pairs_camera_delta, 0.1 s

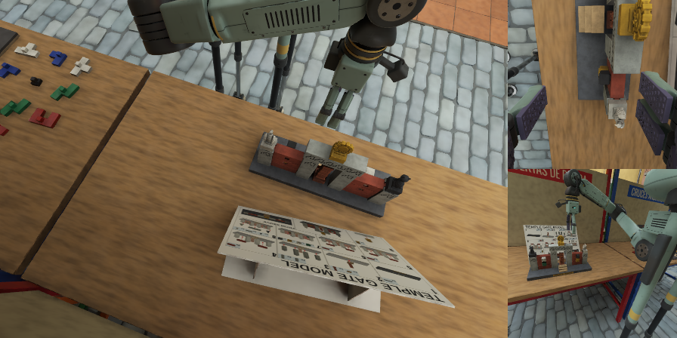R 167 -139 564, -4 37 93, -34 87 -36, 81. Base. Camera 761, 5 -36 -93

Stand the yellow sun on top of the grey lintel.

done
